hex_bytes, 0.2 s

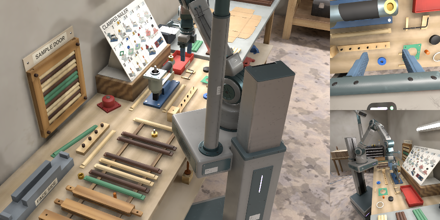R 98 982 1786, 0 100 0, 42 0 91, 72. Base. Camera 1179, 0 59 81, 100 1 0

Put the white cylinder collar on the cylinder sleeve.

70F9F08DA800800800578800800800
